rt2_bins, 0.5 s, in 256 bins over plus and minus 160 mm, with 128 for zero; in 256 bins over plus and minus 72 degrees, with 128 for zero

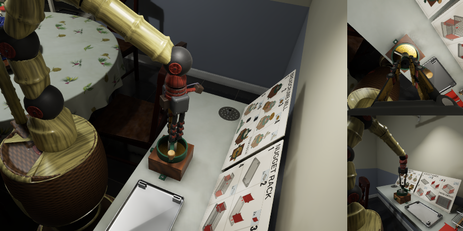R 302 -376 1027, 0 0 -100, -31 -95 0, 25. Base. Camera -180 -825 1682, 55 51 -66, 71 -70 5

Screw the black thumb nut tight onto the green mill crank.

0 128 128 128 129 128 95 187 128 128 128
